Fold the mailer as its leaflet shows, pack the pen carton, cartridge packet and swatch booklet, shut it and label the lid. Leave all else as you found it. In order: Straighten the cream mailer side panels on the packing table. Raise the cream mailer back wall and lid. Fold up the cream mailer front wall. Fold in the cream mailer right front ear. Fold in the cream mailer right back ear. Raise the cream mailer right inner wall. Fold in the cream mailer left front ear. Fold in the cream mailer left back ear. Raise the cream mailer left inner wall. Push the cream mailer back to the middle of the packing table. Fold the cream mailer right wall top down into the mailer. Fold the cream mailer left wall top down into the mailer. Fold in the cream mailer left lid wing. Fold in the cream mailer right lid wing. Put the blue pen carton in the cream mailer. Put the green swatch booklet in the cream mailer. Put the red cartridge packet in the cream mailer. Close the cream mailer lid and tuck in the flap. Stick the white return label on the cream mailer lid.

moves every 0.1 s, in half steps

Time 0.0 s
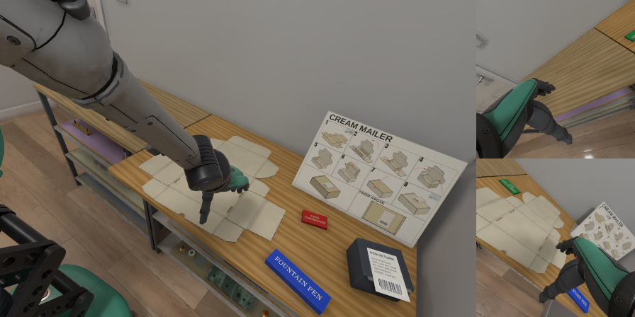C538 R501605339500600500546500589096t515488623i521606624m504606625r487607622l472604602e461493269 L346594462500600499454499411096t515512623i521394624m504394625r487393622l472396602e282590391

hold
Rt507504501i500503499m500501500
Rt537527501i501509496m500509499r500504499
Rt558557487i503525486m500522495r499513495l497504497
Rt550582467i505530479m500539482r497528485l494509493
Rt510588453i505530475m500535479r496531480l490516486
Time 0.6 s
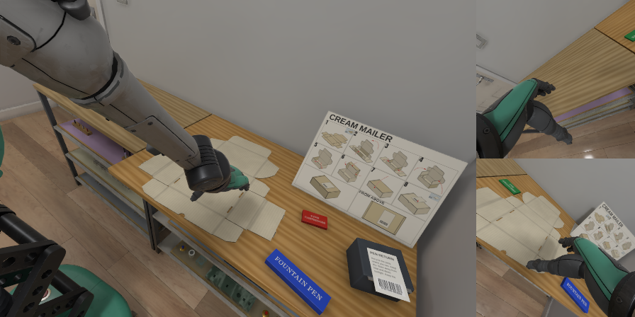C538 R501605339500600500546500589074t574540612i524627613m504630620r486621616l470606601e461493269 L346594462500600499454499411096t515512623i521394624m504394625r487393622l472396602e282590391

Rt486562464i503516485r496521484l491516485
Rm501509491r498511489l493513487
Rt487510495i500503496m501503497l497505494
Rt492505498m500502498l499503496
Rt495503499
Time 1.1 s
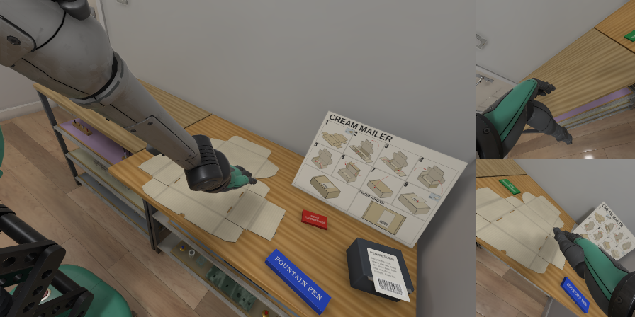C538 R501605339500600500546500589030t558602575i526641600m505653602r483644598l460622586e461493269 L346594462500600499454499411096t515512623i521394624m504394625r487393622l472396602e282590391

R505500503501500498500i500501499
R512500508504500498500i500501499
R517502514508498495500
R525502516510498492500i500501498
R532504521511500490500
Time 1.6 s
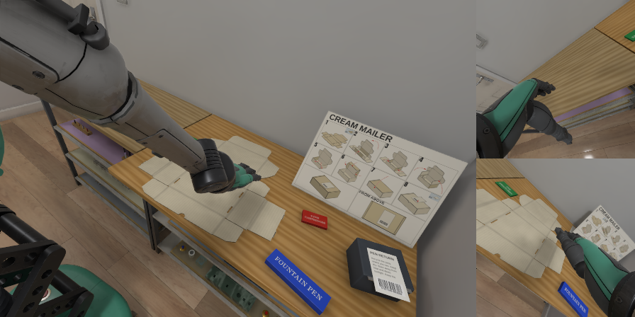C538 R505605342503600505545494589029t556604575i526642599m504653602r483644597l460623585e464497267 L346594462500600499454499411096t515512623i521394624m504394625r487393622l472396602e282590391

R537506524510500488500
R543508525511500486500i500501499e529546481
R548512526513500484500i500501499e533560474
R553518525511502483500e536566478
R556526524509506482500i501502498e537572483
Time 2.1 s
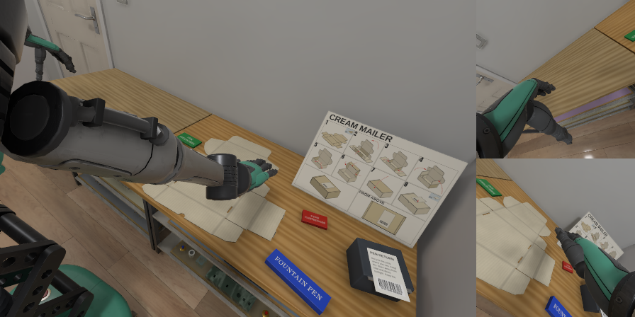C538 R518608349516598515544479588029t556604575i526641600m504653602r483644597l460623585e472510263 L346594462500600499454499411096t515512623i521394624m504394625r487393622l472396602e282590391

R556534524506508483500i501503497e536580488
R551544524501508484500e535588494
R547556523495508485500i500501498e533594500
R540568523490506489500e531600511
R526578526485504493500e525604513
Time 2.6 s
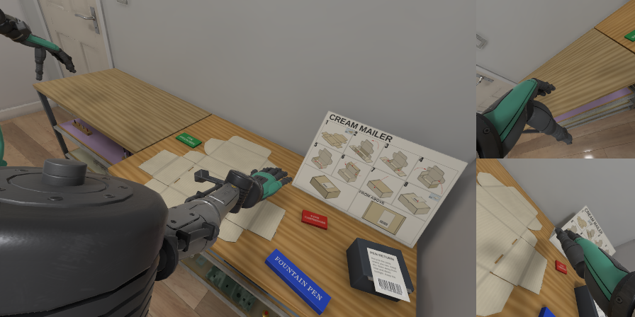C538 R531619354529595514547474584030t556604575i527643597m504653602r483644597l460623585e482534262 L346594462500600499454499411096t515512623i521394624m504394625r487393622l472396602e282590391

R510588528481504497500
R503590521472504499500
R505578489458508499500
R515544443443514499500
R520504406436518499500
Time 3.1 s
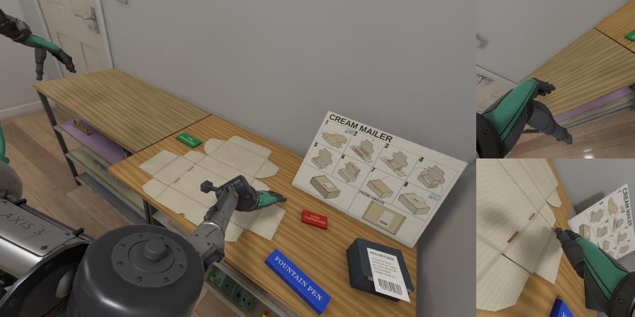C538 R535642352529593478553503584030t556604575i527643597m504653602r483644597l460623585e485557269 L346594462500600499454499411096t515512623i521394624m504394625r487393622l472396602e282590391

R510480399435516505500
R488476437443502518500
R463492524466480530500t500500499
R451508602494462534500
R445514636514454533500e494576565
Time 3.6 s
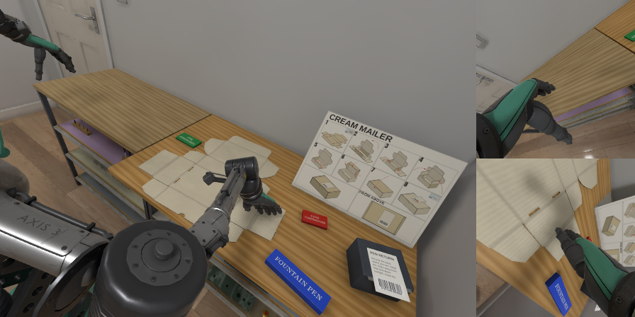C538 R529640347518582446540544580030t555604574i527643597m504653602r483644597l460623585e486565277 L346594462500600499454499411096t515512623i521394624m504394625r487393622l472396602e282590391

R443510637523454531500e487574565
R439504627525456528500e482566565
R437500619527456525500e479558562
R437496612529460521500e475552560
R438496600529464518500e473546556
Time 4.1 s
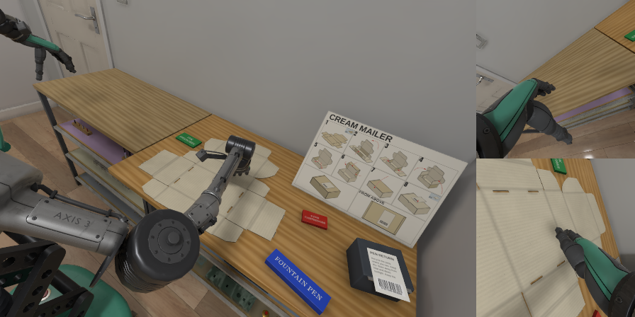C538 R512642382511596473493528596030t556604574i527643597m504653602r483644597l460623585e481582295 L346594462500600499454499411096t515512623i521394624m504394625r487393622l472396602e282590391

R440494590527466517500e473538554
R444490580526470515500e473532549
R450490570525474513500e475528543
R455490559521478511500e476522537
R460492548519482507500e479518529
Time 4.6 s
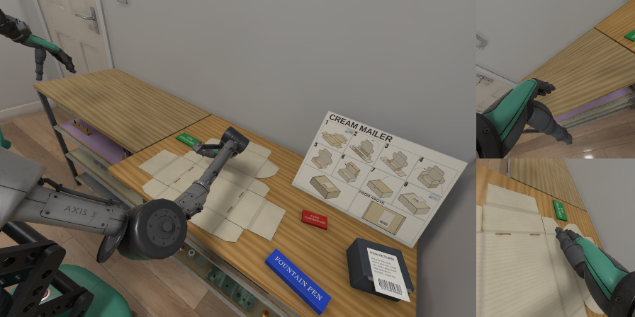C538 R497640404501600498465502594030t556604574i527643597m504653602r483644597l460623585e474591308 L346594462500600499454499411096t515512623i521394624m504394625r487393622l472396602e282590391

R468490539517488506500e482512524
R474494529513492506500e486510517
R484496518508494503500e491506513
R493498507503496502500
hold
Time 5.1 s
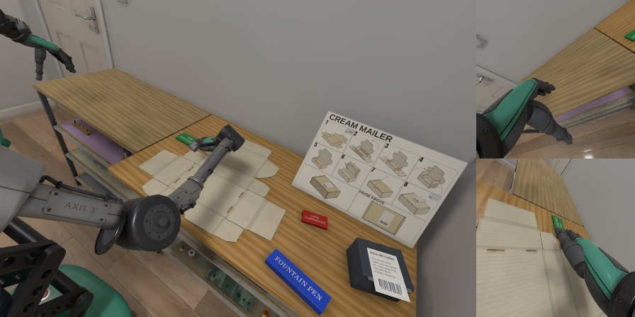C538 R491638412496600508457491590030t556604574i527643597m504653602r483644597l460623585e470593312 L346594462500600499454499411096t515512623i521394624m504394625r487393622l472396602e282590391

hold
R500500500
B500495499
B499486496
B499476494
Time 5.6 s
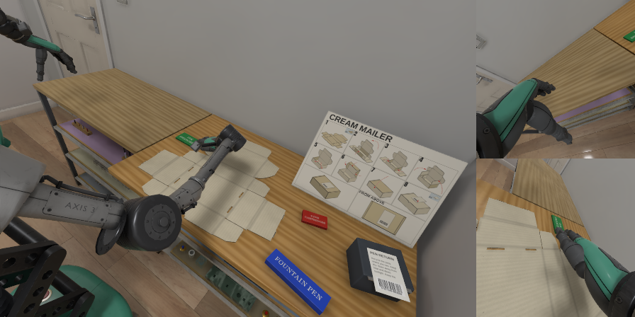C538 R493638410497600507458492590030t556604574i527643597m504653602r483644597l460623585e472593311 L348595461501600499454499411096t515512623i521394624m504394625r487393622l472396602e285590390

B498466491
B497458489
B497451487
B497447486
B497444485
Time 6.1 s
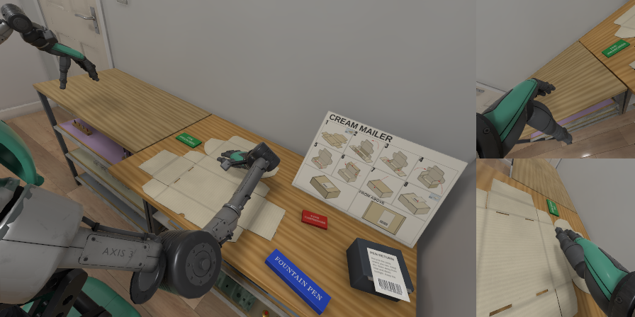C538 R518638392497600508462491592030t556604574i527643597m504653602r483644597l460623585e493593294 L375594449500600499450499413096t515512623i521394624m504394625r487393622l472396602e309590382

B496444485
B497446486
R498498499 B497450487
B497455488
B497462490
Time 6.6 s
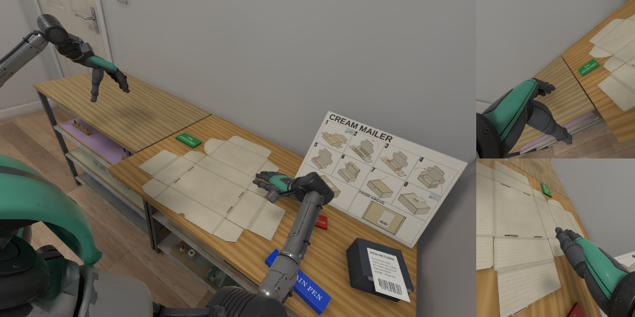C538 R546639368497600508467491594030t556604574i527643597m504653602r483644597l460623585e516593272 L408594433500600499445499416096t515512623i521394624m504394625r487393622l472396602e337590369

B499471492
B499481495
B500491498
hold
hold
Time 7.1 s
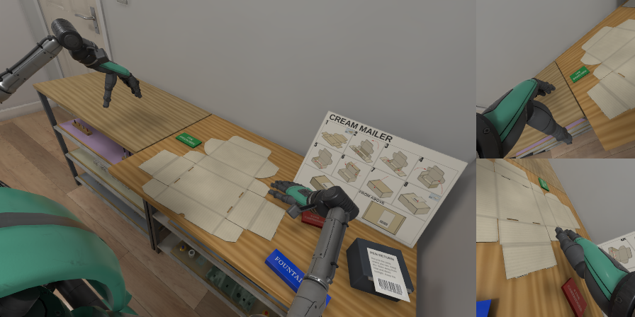C538 R555638361497600508468491594030t556604574i527643597m504653602r483644597l460623585e523593265 L417594427500600499444499417096t515512623i521394624m504394625r487393622l472396602e345590365

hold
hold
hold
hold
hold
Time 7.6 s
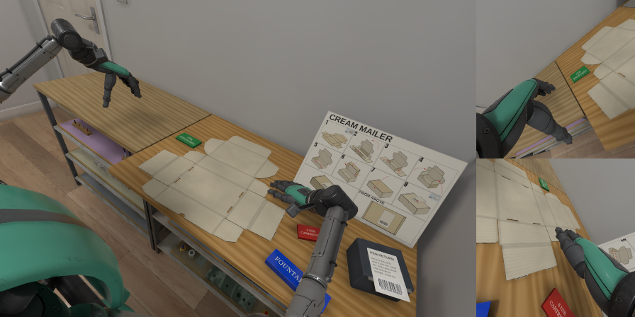C538 R555638361497600508468491594030t556604574i527643597m504653602r483644597l460623585e523593265 L417594428500600499444499417096t515512623i521394624m504394625r487393622l472396602e345590365

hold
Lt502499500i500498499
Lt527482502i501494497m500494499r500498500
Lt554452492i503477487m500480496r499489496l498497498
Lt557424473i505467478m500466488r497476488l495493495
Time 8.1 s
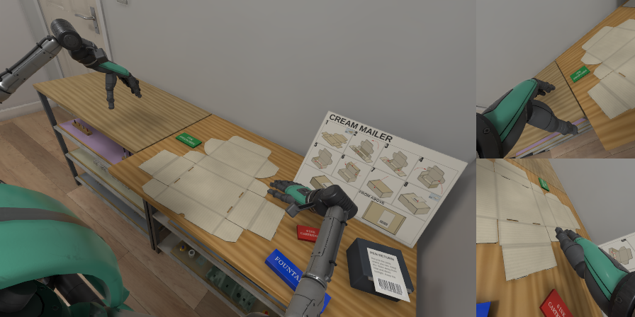C538 R555638361497600508468491594030t556604574i527643597m504653602r483644597l460623585e523593265 L417594428500600499444499417092t543495625i522389622m504386624r487390621l472395602e345590365

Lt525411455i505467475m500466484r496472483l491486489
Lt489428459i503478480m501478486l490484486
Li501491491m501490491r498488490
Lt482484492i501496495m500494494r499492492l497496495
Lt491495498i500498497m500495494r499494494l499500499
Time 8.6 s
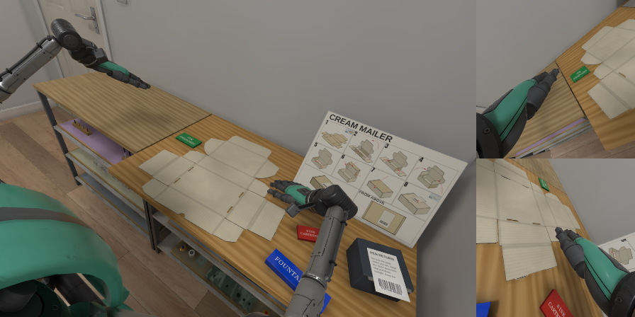C538 R555638361497600508468491594030t556604574i527643597m504653602r483644597l460623585e523593265 L417594428500600499444499417030t560399576i527357598m505350606r483359601l461380589e345590365

R500500500 L503514499501506498500t496497499
R501504498 L513552497504522495500i500498498l499496495
R502508496 L520584496506534492500i500499498
R502510496 L523594498507540490500t501500500i500498498
R501510498 L525594499507540490500t501500500i500501500
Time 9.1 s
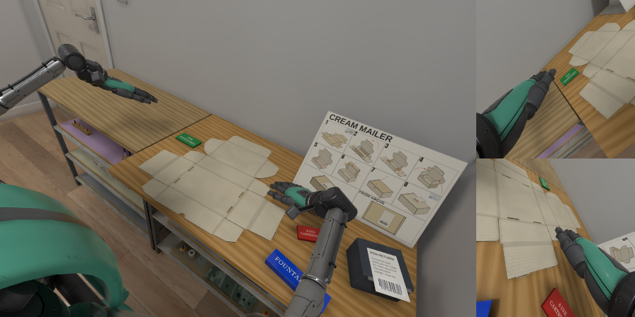C538 R555640361497600508468491594030t556604574i527643597m504653602r483644597l460623585e523593265 L420607427504600502430504429030t556396575i527356596m504347602r482355598l461380589e343595358

R501510498 L528596502507540490500i500501501
R502510496 L530596503507540490500t501500500
R504510497 L532596507507538490500t499500500
R504510497 L534596508507538490500
R502510496 L538594510507540490500t497499500
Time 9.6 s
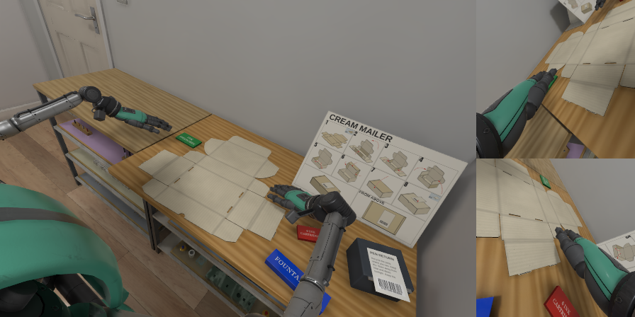C538 R556643360497600508468491594030t556604574i527643597m504653602r483644597l460623585e522594265 L430636428516599504408516463030t557397574i526357597m504347602r482355598l461380588e347600355

R502508496 L532578507507534490500t498499500
R501504498 L519542503505518494500t498499500
Lt501500500
hold
hold
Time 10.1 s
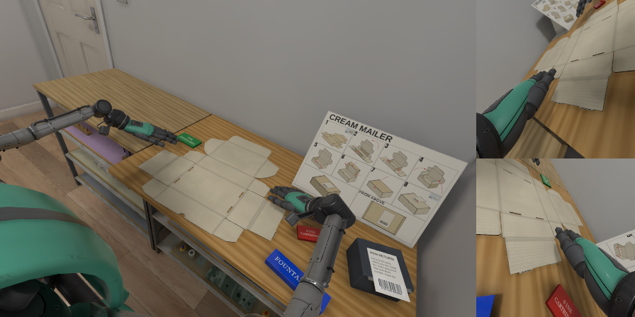C538 R556644360497600508468491594030t556604574i527643597m504653602r483644597l460623585e522594265 L434647429521598504405521479029t555396575i526357597m504347602r482355598l461380588e354602356

Lt501500500
E501500
Lt499500500 E513500
Lt497499500 E536501
E556502
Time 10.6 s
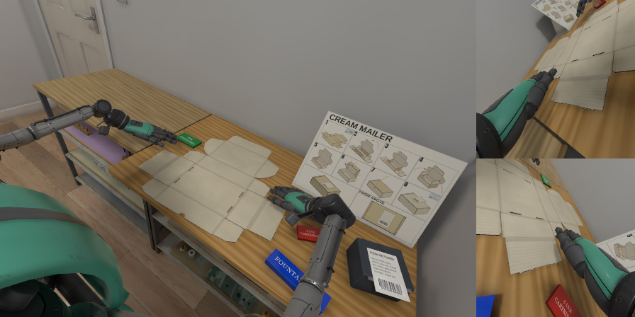C538 R556644360497600508468491594030t556604574i527643597m504653602r483644597l460623585e522594265 L434646429521598505405521478030t556396574i526357597m504347602r482355598l461379588e353602356

Lt499499500 E559502
E541502
hold
Lt498499500
Lt496499500
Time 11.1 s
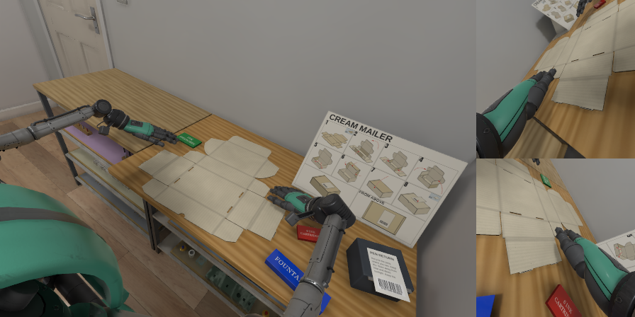C538 R556644360497600508468491594030t556604574i527643597m504653602r483644597l460623585e522594265 L434646429521598505405521478029t556396574i526357597m504347602r482355598l461379588e353602356

hold
Lt501500500
Lt503501500
R498504499 L498504499t503501500
R495522496 L495522496
